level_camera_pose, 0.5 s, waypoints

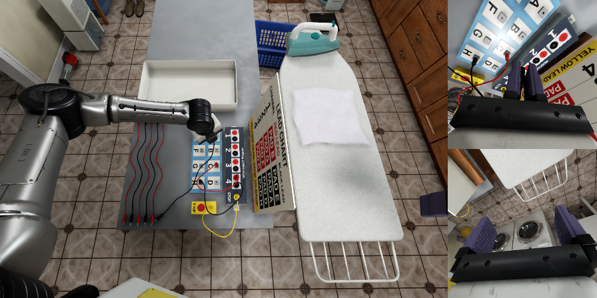R 417 373 19, 0 100 0, 96 0 -30, 94. L -51 671 307, 12 99 6, 83 -13 54, 10. Head 17 69. Camera 849, 0 93 36, 100 0 0
R604593255500600500596500470094 L487668327512599506583487554010 E500500

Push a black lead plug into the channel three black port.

R604593255500600500595500470094 L508682310530591472571498570000 E501500
